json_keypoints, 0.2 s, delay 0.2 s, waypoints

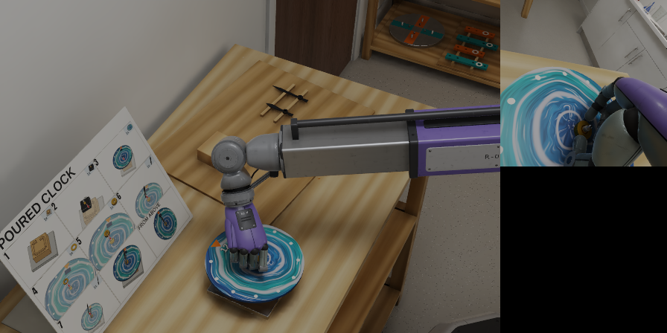R 653 236 67, 1 0 -100, -55 84 -1, 8, tips 18 29 104, 18 68 105, 6 36 86, -8 32 78, -18 32 70. Base. Camera 390 1247 1369, 18 -69 -70, -96 -26 1
{"arm": {"points": [651.9, 236.2, 187.0, 661.1, 224.4, 67.2, 645.8, 247.7, 66.9], "thumb": [18.0, 28.8, 104.3], "index": [17.6, 67.5, 104.8], "middle": [6.4, 35.9, 86.1], "ring": [-8.4, 31.6, 78.0], "little": [-18.3, 32.5, 70.3]}, "base": [0.0, 0.0, 0.000]}

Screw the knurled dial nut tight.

{"arm": {"points": [652.7, 237.5, 186.1, 662.5, 233.0, 66.1, 643.2, 241.9, 66.1], "thumb": [17.8, 31.1, 104.4], "index": [18.7, 61.8, 104.8], "middle": [6.3, 36.0, 85.9], "ring": [-8.5, 31.4, 75.8], "little": [-18.0, 32.4, 70.4]}, "base": [0.1, 0.2, 0.000]}
